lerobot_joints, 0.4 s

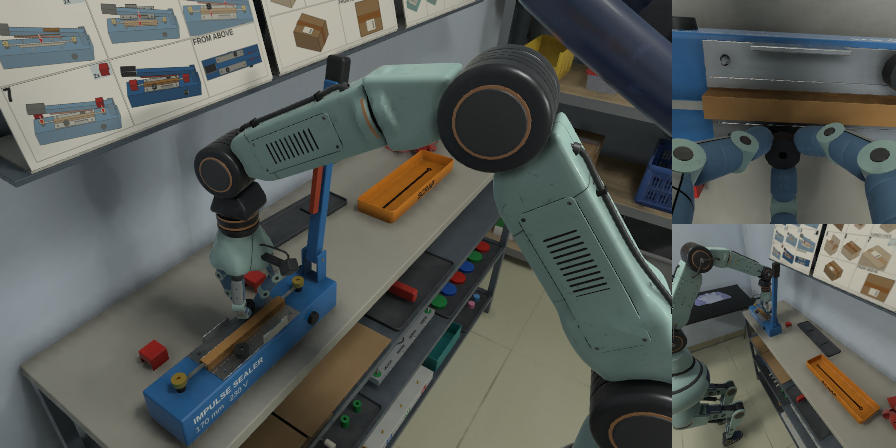R joints -11 20 88 -2 61 -51, 502 93 927, 0 0 -100, 46 89 0, 17, tips 0 -17 146, 14 8 146, -15 8 146. Torso joints 165. Base. Camera 51 498 1489, 47 -68 -57, -82 -58 1
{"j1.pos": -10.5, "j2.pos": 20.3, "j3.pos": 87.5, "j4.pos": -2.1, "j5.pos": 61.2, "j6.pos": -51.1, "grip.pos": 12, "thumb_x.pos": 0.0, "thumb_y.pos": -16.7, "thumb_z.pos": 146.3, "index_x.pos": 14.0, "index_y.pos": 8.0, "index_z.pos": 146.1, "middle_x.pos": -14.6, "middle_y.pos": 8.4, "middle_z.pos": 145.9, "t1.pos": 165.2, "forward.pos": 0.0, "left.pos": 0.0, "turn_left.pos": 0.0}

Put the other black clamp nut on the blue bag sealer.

{"j1.pos": -10.5, "j2.pos": 20.7, "j3.pos": 87.9, "j4.pos": -2.2, "j5.pos": 60.5, "j6.pos": -38.5, "grip.pos": 2, "thumb_x.pos": 0.0, "thumb_y.pos": -8.3, "thumb_z.pos": 142.8, "index_x.pos": 5.5, "index_y.pos": 2.2, "index_z.pos": 141.8, "middle_x.pos": -5.8, "middle_y.pos": 2.5, "middle_z.pos": 141.1, "t1.pos": 165.2, "forward.pos": 0.0, "left.pos": 0.0, "turn_left.pos": 0.0}
